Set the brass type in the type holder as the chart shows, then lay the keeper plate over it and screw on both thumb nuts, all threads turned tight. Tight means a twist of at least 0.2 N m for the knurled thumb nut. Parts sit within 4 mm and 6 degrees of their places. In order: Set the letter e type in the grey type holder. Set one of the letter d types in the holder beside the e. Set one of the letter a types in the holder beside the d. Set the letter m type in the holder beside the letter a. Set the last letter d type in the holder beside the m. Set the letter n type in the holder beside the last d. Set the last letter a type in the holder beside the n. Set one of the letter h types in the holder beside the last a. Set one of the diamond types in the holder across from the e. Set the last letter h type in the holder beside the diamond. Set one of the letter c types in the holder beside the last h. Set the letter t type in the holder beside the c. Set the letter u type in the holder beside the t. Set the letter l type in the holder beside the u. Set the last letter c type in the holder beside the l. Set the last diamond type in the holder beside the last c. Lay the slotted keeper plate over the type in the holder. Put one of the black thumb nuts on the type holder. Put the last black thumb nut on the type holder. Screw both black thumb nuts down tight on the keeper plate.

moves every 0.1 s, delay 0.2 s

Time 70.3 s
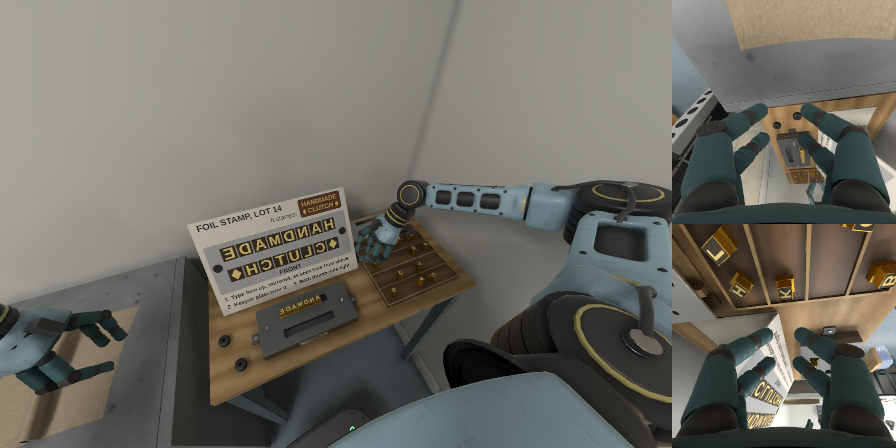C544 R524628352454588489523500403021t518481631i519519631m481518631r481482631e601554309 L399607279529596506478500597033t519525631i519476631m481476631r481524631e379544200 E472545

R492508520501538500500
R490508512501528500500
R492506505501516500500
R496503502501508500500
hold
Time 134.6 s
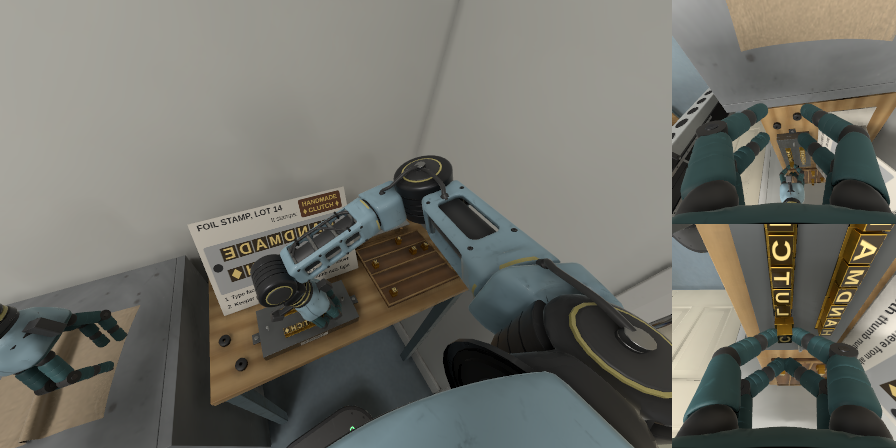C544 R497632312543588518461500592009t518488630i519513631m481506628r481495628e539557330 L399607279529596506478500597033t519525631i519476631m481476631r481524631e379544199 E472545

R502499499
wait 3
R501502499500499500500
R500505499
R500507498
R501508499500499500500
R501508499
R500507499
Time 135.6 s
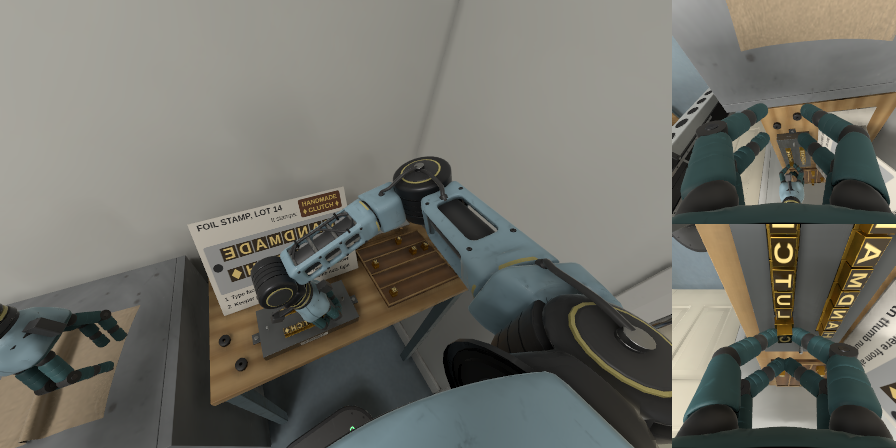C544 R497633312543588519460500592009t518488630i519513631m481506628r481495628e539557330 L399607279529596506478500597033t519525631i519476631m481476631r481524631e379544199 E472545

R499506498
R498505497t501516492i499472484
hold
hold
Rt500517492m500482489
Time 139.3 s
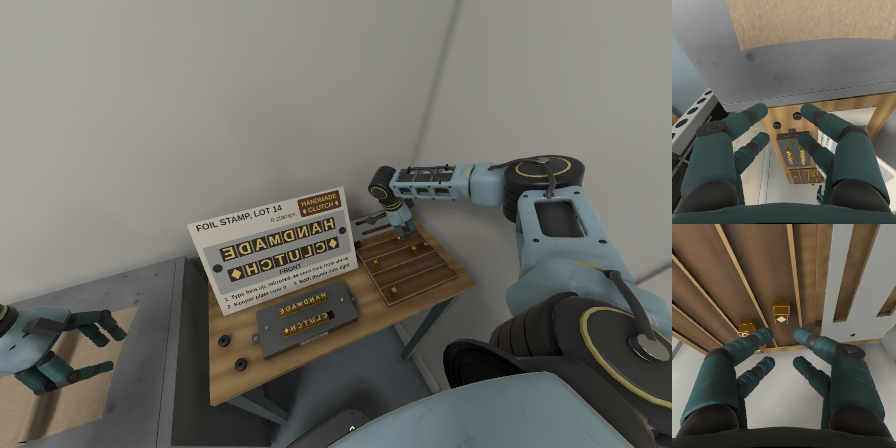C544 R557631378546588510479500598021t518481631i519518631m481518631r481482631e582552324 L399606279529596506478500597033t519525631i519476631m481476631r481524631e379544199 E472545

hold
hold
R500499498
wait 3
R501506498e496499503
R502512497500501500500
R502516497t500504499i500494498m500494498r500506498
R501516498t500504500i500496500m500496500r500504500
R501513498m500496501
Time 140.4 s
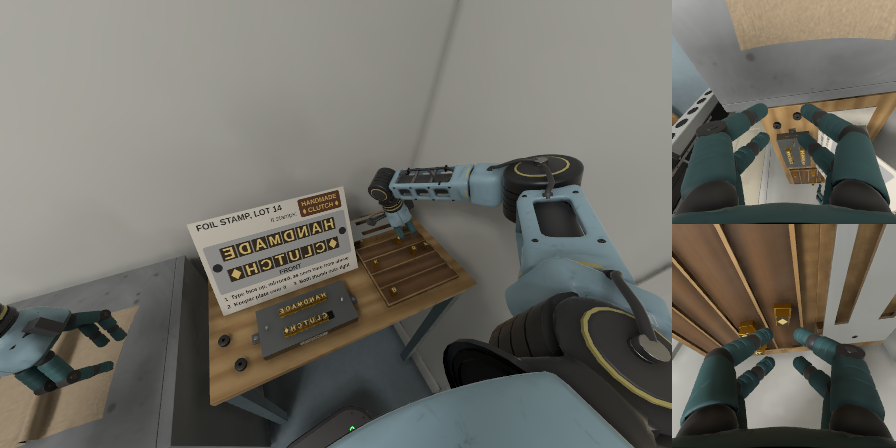C544 R557633378546588510479500598021t518481631i519518631m481518631r481482631e582552324 L399606279528596506478500597033t519525631i519476631m481476631r481524631e379544199 E472545

R500508499t500503501i500498501m500497501r500502501
R500504499t500504501i500502501m500496501r500503501
Rt500500501m500496500r500504500
Rt500504498i500494498m500495498r500504498
R501498499t500512494i500481492m500484491r500515492
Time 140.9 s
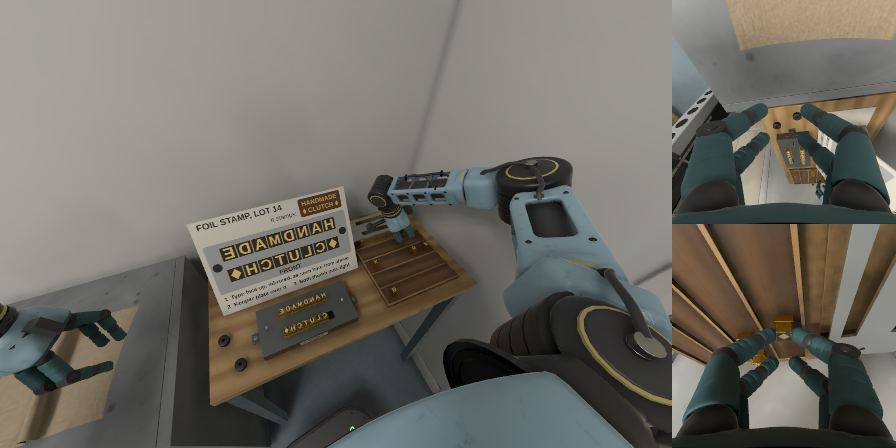C544 R557638377546588509480500598013t518486632i519515631m481512631r481486631e580553324 L399606279528596506478500597033t519525631i519476631m481476631r481524631e379544199 E472545

R501490499t500519490i500472485m500475485r500524486
R499479497t500520490i500470483m500476485r500524486
R489469486500499500500t500519490i500469482m500477485r500523486
R477464473500498500500
R463471457500496499500
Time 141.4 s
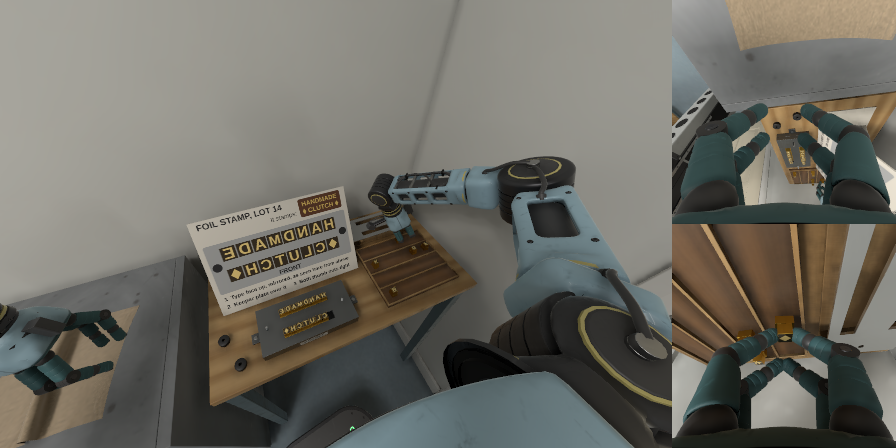C544 R557635377546588509480500598009t518489630i519514631m481504628r481494628e581553324 L399606279529596506478500597033t519525631i519476631m481476631r481524631e379544199 E472545

R453481446500496499500e494493503
R447491438500495499500e484494508
R445497435499495500500e475496512
R444499434499495500500e468498514
R444500433499495500500
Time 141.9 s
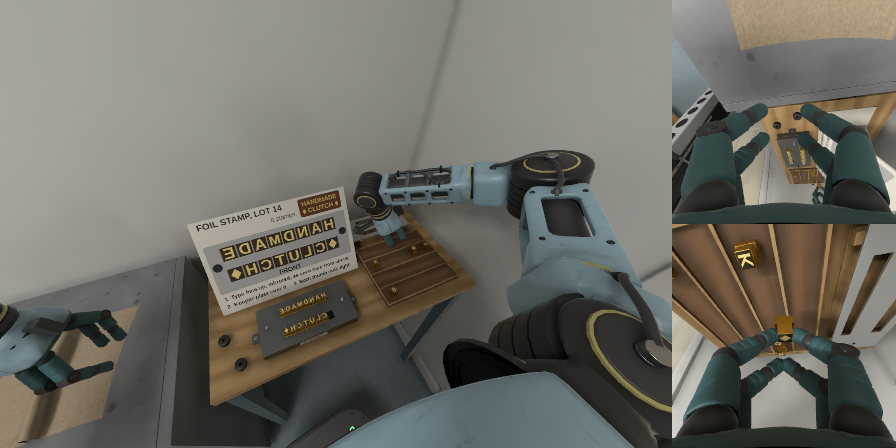C544 R543626362546588512475499597009t518489630i519513631m481504628r481494628e582550324 L399607279529596506478500597033t519525631i519476631m481476631r481524631e379544200 E472545

R444500433499495500500
R444500433499494500500
R444500433499494500500e441506513
R445502434499495501500e436507509
R451507440499495501500
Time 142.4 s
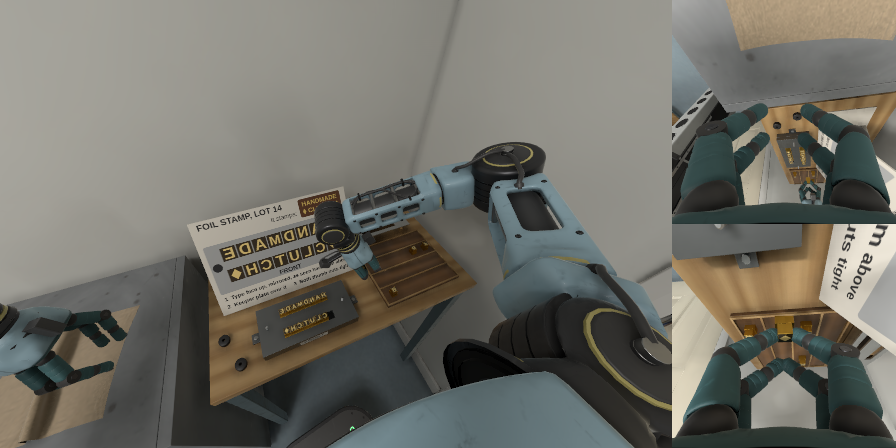C544 R521625336545588516467499595009t518489630i519513631m481504628r481494628e567550329 L399606279528596506478500597033t519525631i519476631m481476631r481524631e379544199 E472545

R459512450499496501500i500468481
R474516466
R487517481
R496513492
hold
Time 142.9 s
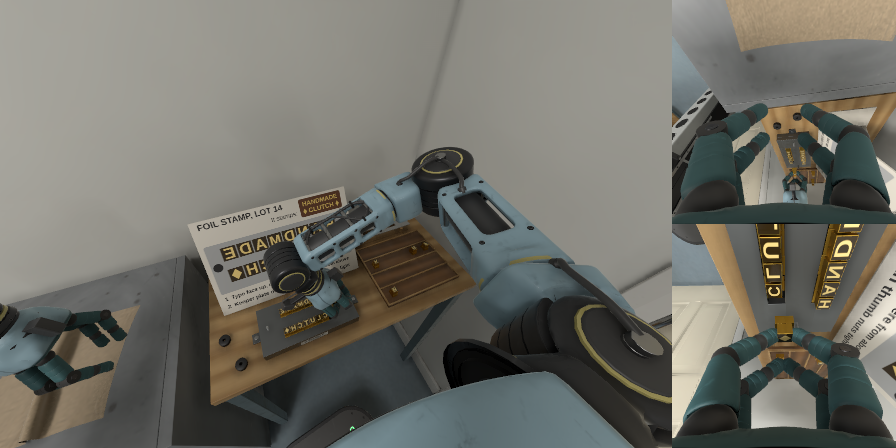C544 R502628315544588519461500592009t518489630i519513631m481504628r481494628e545554331 L399607279529596506478500597033t519525631i519476631m481476631r481524631e380544200 E472545

R501503499
hold
hold
hold
hold
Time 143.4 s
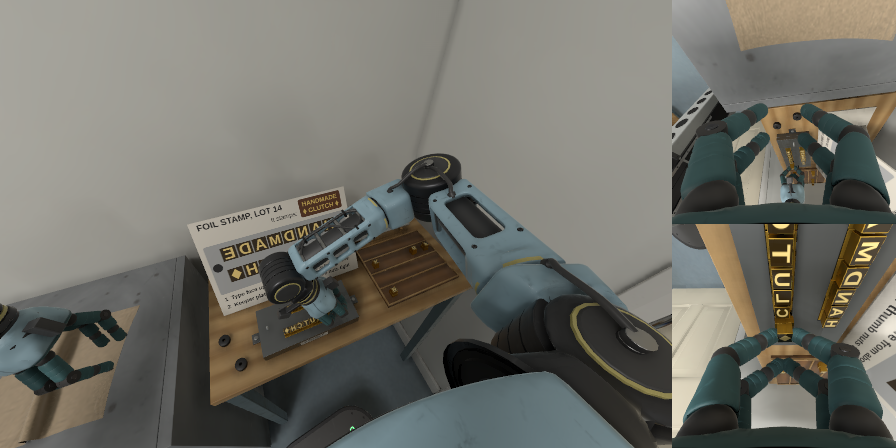C544 R501632313543588518461500592009t518489630i519513631m481504628r481494628e543556331 L399606279529596506478500597033t519525631i519476631m481476631r481524631e379544199 E472545

hold
hold
R502499500
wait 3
R501502499 Le500494503
R500505498500499500500
R500507498
R500507499
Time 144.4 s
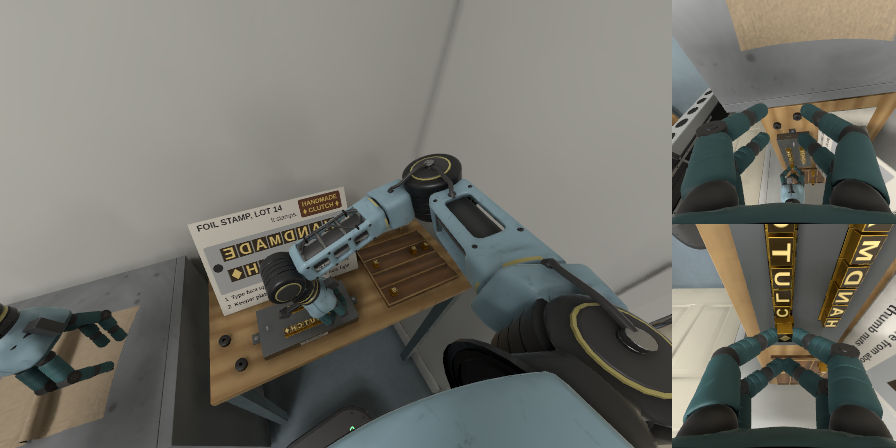C544 R501632313543588518461500592009t518489630i519513631m481504628r481494628e543556331 L399607279529596506478500597033t519525631i519476631m481476631r481524631e379544200 E472545

R501507499
R501507499
R502506499
R501505499t500518491i500468480
hold
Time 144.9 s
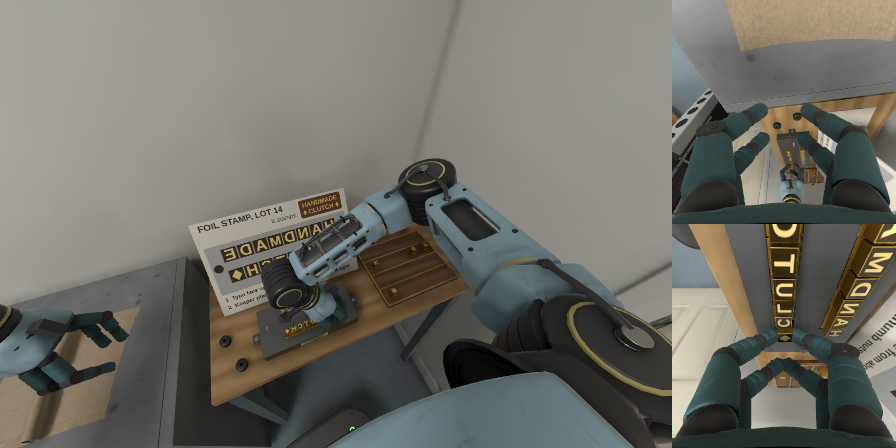C544 R501636313543588518460500592009t518489630i519513631m481504628r481494628e542558331 L399608279529596506478500597033t519525631i519476631m481476631r481524631e379544200 E472545

hold
hold
R501502499t500509496i500483492m500488493r500512494
Rt500501500i500501500m500501500r500501500
Rt500498500i500502500m500502500r500498500
R502500500t500499500i500501500r500499500
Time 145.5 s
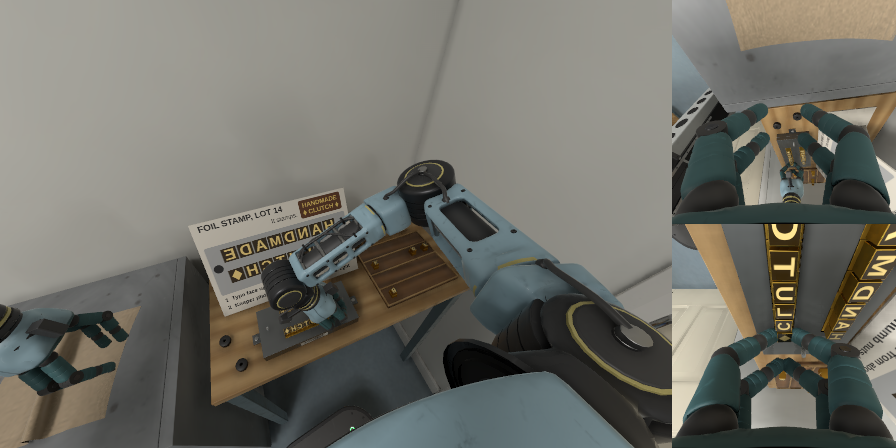C544 R501637313543588519460500592009t518488630i519513630m481504628r481494628e542559331 L399608279529596506478500597033t519525631i519476631m481476631r481524631e379544200 E472545

R502492500t500497500i500502500m500501500r500497500
R503481501t500494500i500506500m500508500r500493500
R508469505500502501500t500481500i500520500m500522502r500479502
R515463511499504502500t500471501i500529501m500534503r500468503
R526469522499506504500t500465501i500536501m500541502r500460502e545479502
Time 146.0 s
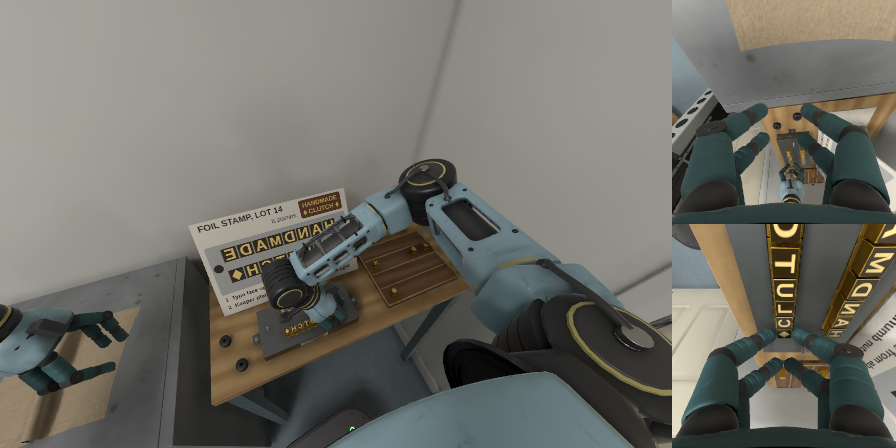C544 R501635313543588519460500592017t518484630i519517630m481509628r481490628e543558331 L399608279529596506478500597033t519525631i519476631m481476631r481524631e379544200 E472545

R536479532498507506500t500473500i500530500m500535500r500465500e557483498
R541489539497507507500t500483499m500523499r500477499e565486493
R542495544497507508500
R540498546497506508500
R538500548498504508500
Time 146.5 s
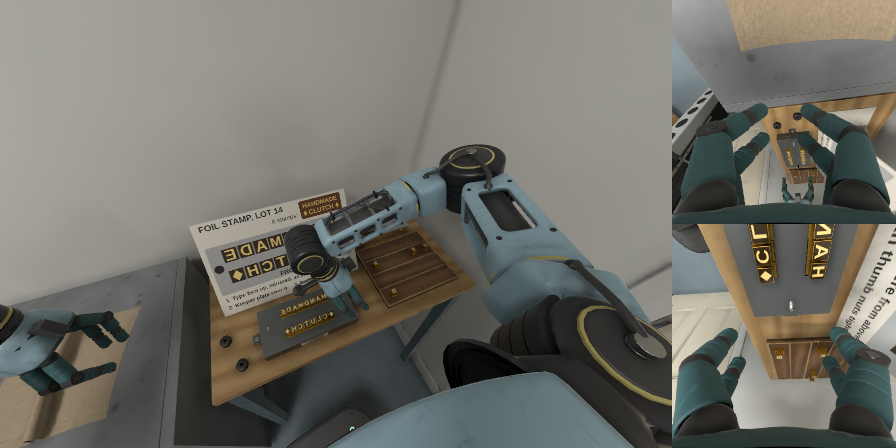C544 R510625322539591514467500594100t518442631i519558632m481557632r481443632e560551331 L399608279529596506478500597033t519525631i519476631m481476631r481524631e379544200 E472545

R536500549498502508500r500499500
R534500550499501508500
R532500552499499508500
R530501553499498508500
R528501555498496508500
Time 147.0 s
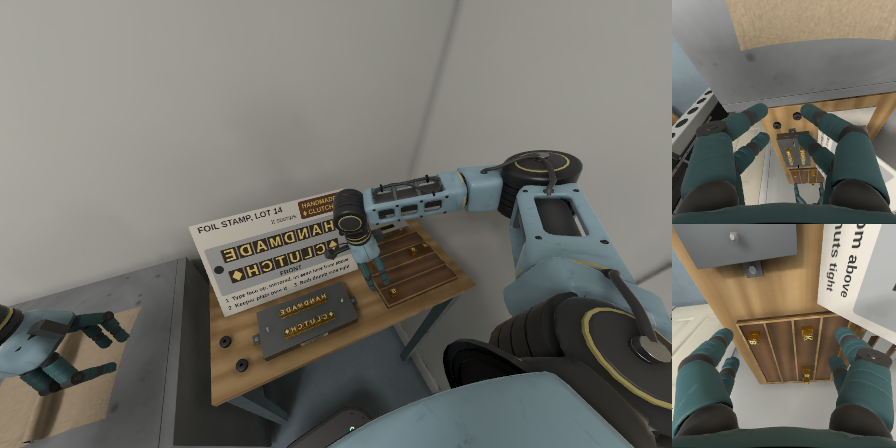C544 R524625341528596507472501596106t518439631i519561631m481561631r481439631e581551324 L399608279529596506478500597033t519525631i519476631m481476631r481524631e379544200 E472545

R526501555498495508500
R522501556498494509500
R517501558498493509500e493500505
R511501559498493509500e483501511
R506501560498494509500e474501515
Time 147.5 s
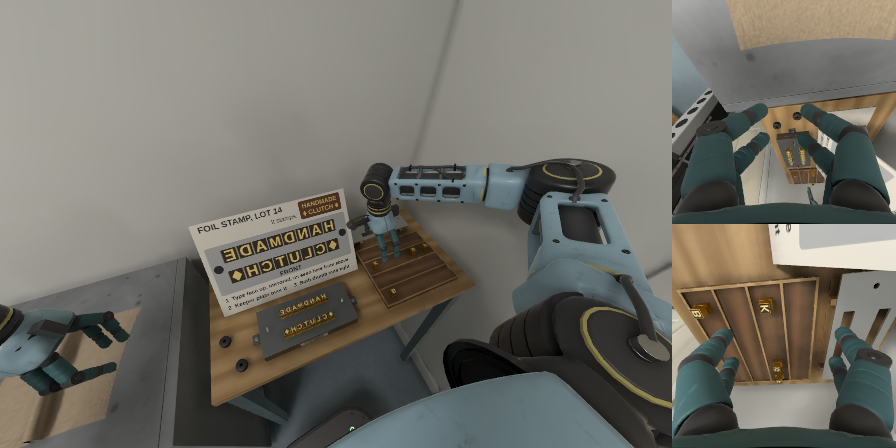C544 R535626363517598505468501595106t518439631i519561631m481561631r481439631e588552320 L399608279529596506478500597033t519525631i519476631m481476631r481524631e379544200 E472545

R501503560498495509500
R497505557498497508500
R494512548499499507500
R493519535500500505500
R494522521
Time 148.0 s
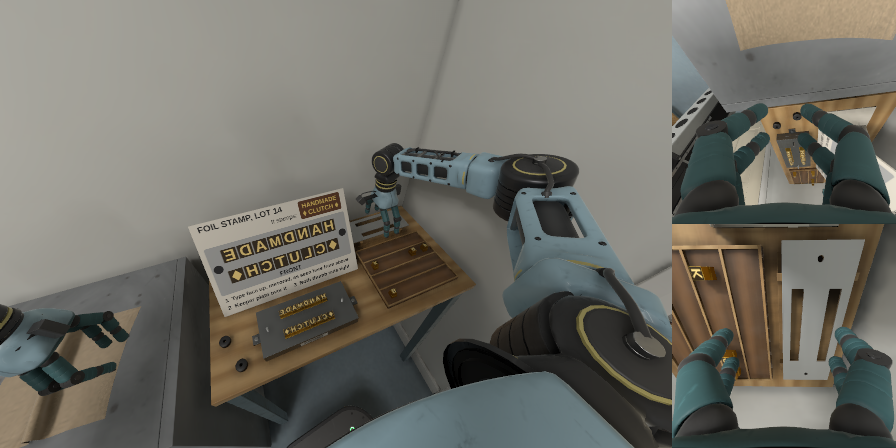C544 R537627387505600500460502592106t518439631i519561631m481561631r481439631e578553326 L399608279528596506478500597033t519525631i519476631m481476631r481524631e379544200 E472545

R496519509
R498513502
hold
hold
hold
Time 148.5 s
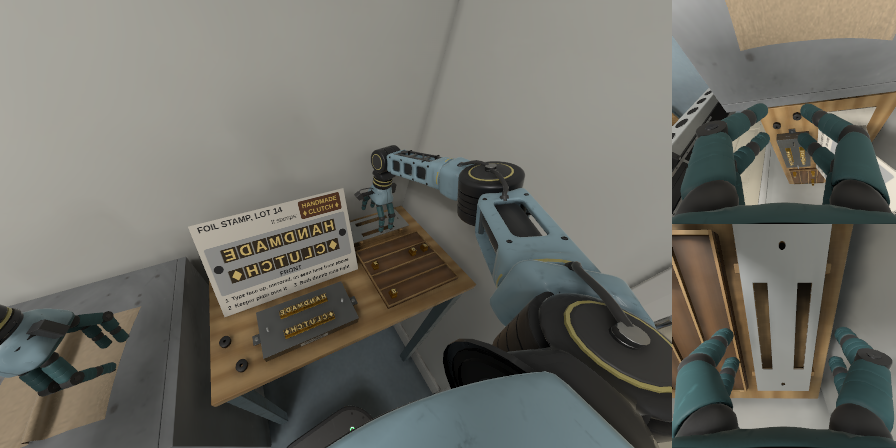C544 R536634396500600500460501592106t518439631i519561631m481561631r481439631e567558329 L399608279528596506478500597033t519525631i519476631m481476631r481524631e379544199 E472545

hold
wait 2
R500499498
R499498498
hold
hold
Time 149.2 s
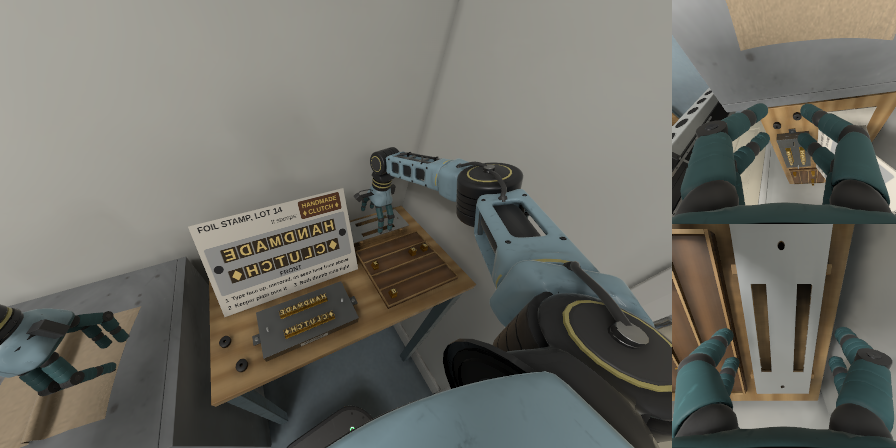C544 R535635396500600500460500592106t518439631i519561631m481561631r481439631e567558329 L399608279529596506478500597033t519525631i519476631m481476631r481524631e379544199 E472545

hold
R501507498
R502514497500501500500
R502521497
R501522498
R501519498
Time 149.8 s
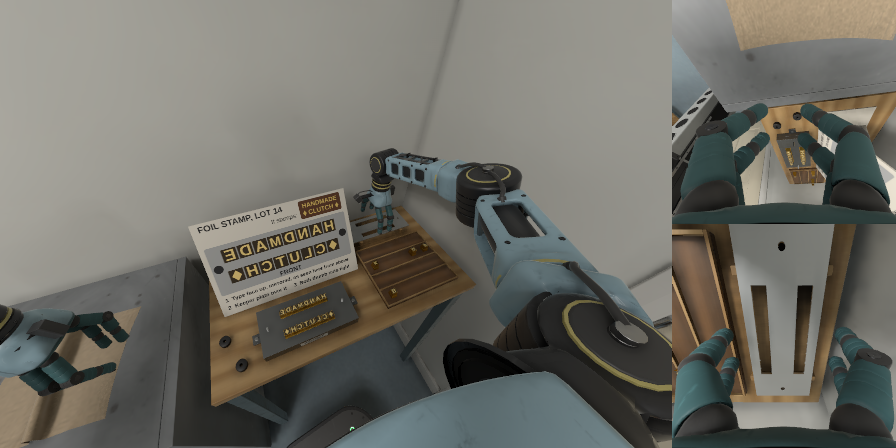C544 R535636396500600500461500592106t518439631i519561631m481561631r481439631e566559329 L399608279529596506478500597033t519525631i519476631m481476631r481524631e379544199 E472545

R500514498
hold
R500504499
hold
Rt500505500i500494500m500494500r500506500
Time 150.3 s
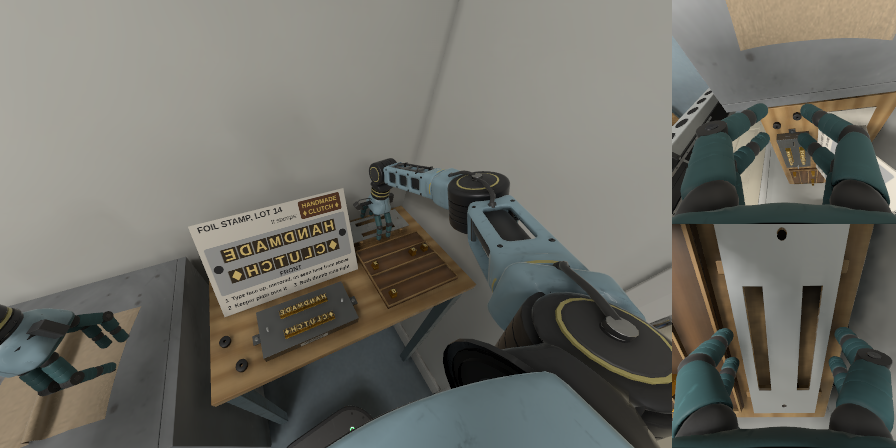C544 R535643396500600500461500592106t518439631i519561631m481561631r481439631e564563329 L399608279528596506478500597033t519525631i519476631m481476631r481524631e379544199 E472545

Ri500490500m500490500r500510500
Rt500505500i500495500m500496500r500505500
Rt500505500i500496500m500496500r500501500
Rt500504501i500495501m500494501r500506501
Rt500513502i500479502m500478502r500522502
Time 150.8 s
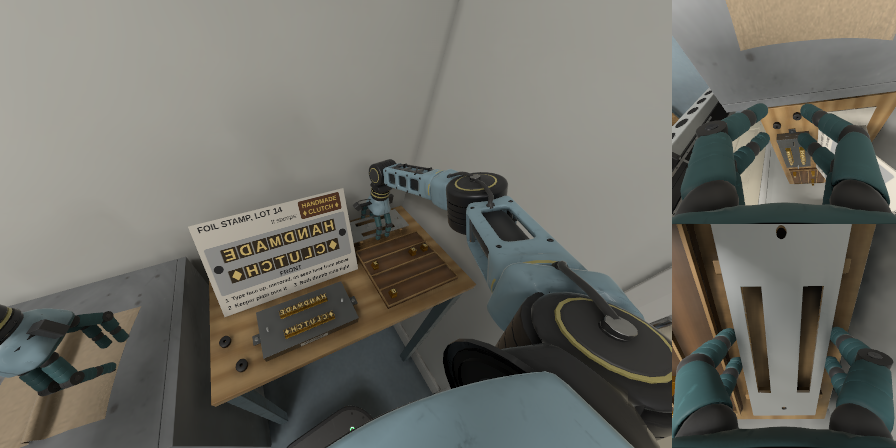C544 R535644396500600500461500592093t518445631i519554631m481554631r481444631e564563329 L399608279529596506478500597033t519525631i519476631m481476631r481524631e379544199 E472545

Rt500523501i500465499m500465499r500537499
Rt500526500i500460497m500460497r500541497
hold
Ri500461497
Rt500523501i500463497m500463497r500537498
Ri500464498m500464498
Rt500522501i500465498m500465498r500535499
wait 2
R502491499
R505483498
R512470489e526481497
R520462476e545474489
R527465458e560475480
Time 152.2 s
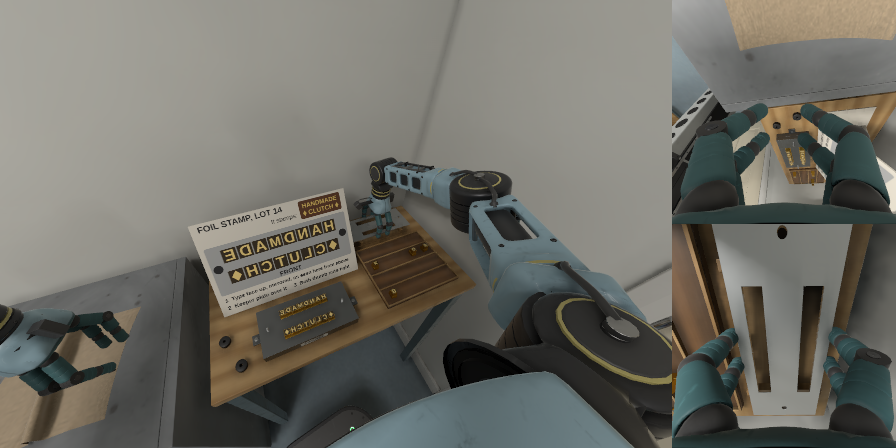C544 R536642395500600500461500592090t518447631i519552632m481552632r481447632e565562328 L399608279529596506478500597033t519525631i519476631m481476631r481524631e379544199 E472545

R530476442e566482470
R530487432e565489463
R528493428e559495458
R519496425e551498457
R508497424
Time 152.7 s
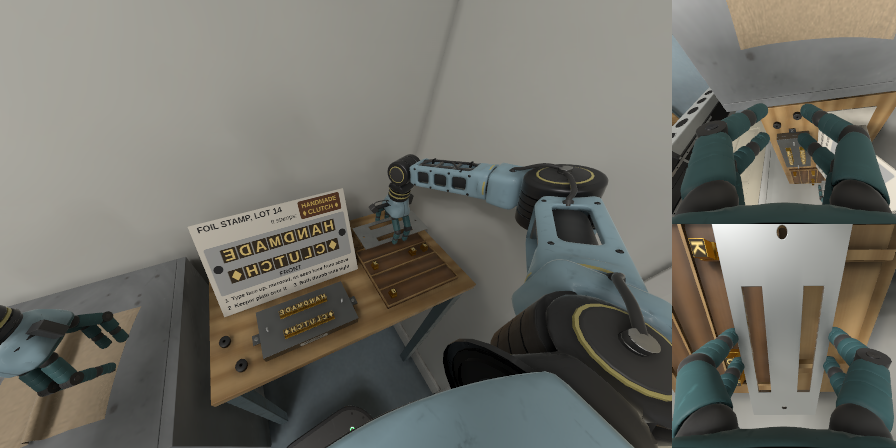C544 R547632378501600501461499592089t518447631i519552632m481552632r481447632e587554320 L399608279529596506478500597033t519525631i519476631m481476631r481524631e379544199 E472545

R490498425
R474498430
R458498438
R447497446
R439498453
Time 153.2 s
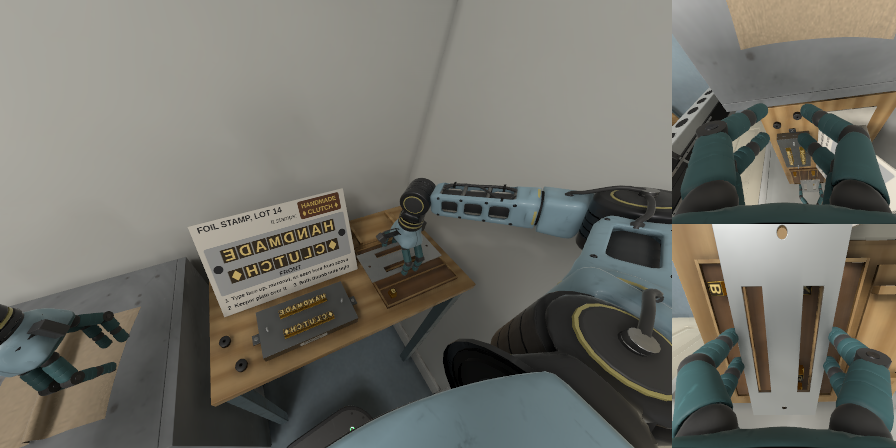C544 R546632350501600501461499592089t518447631i519552632m481552632r481447632e603554306 L399608279528596506478500597033t519525631i519476631m481476631r481524631e379544200 E472545

R434498458e465499536
R432498461
R431497462
R431497462
R431497463
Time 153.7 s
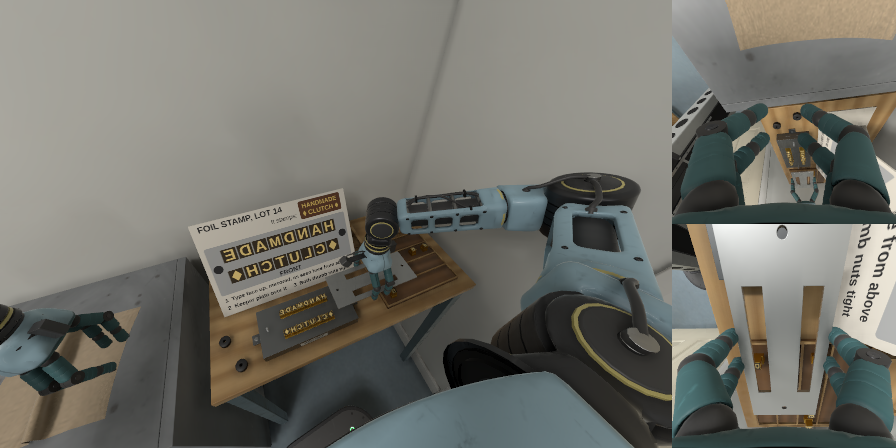C544 R522632332501600500461500592089t518447631i519552632m481552632r481447632e594554315 L399608279528596506478500597033t519525631i519476631m481476631r481524631e379544200 E472545

R431498463e432505529
R432499463e430503524 Le500501502
R436501465e431506517
R444505469e437509510
R460508478e456508505
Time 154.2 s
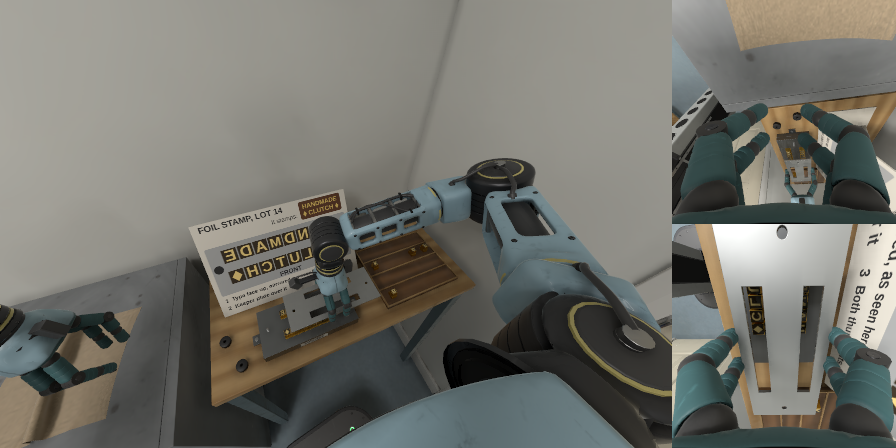C544 R495633319501600500461500592089t518447631i519552632m481552632r481447632e570556328 L399608279528596506478500597033t519525631i519476631m481476631r481524631e379544200 E472545

R477511486e472509501
R490509493e486505500
hold
hold
hold
